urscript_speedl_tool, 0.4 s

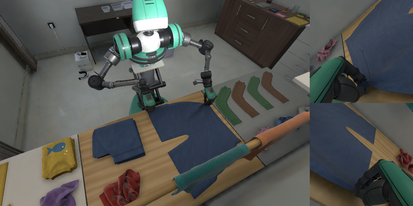R -14 889 618, 3 100 -7, 40 -7 -91, 0, tips 14 38 125, 20 53 126, 4 51 125, -12 47 122, -28 49 109. L 406 895 682, 2 100 -7, -40 7 92, 1, tips 16 -37 125, 22 -54 127, 6 -53 126, -12 -47 122, -27 -49 110. Base. Camera 1738, 1 80 61, 100 -1 0

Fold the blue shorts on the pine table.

speedl(in_tool([0.000, -0.004, -0.038, 0.00, 0.00, 0.00]), a=5) # right
rq_move(255) # right
set_thumb([0.000, 0.000, 0.000]) # right
set_index([0.000, 0.000, 0.000]) # right
set_middle([0.000, 0.000, 0.000]) # right
set_ring([0.000, 0.000, 0.000]) # right
set_little([0.000, 0.000, 0.000]) # right
speedl(in_tool([0.000, 0.006, -0.034, 0.04, -0.01, 0.00]), a=5) # left
rq_move(255) # left
set_thumb([0.000, 0.000, 0.000]) # left
set_index([0.000, 0.000, 0.000]) # left
set_middle([0.000, 0.000, 0.000]) # left
set_ring([0.000, 0.000, 0.000]) # left
set_little([0.000, 0.000, 0.000]) # left
set_base([0.000, 0.000, 0.000])
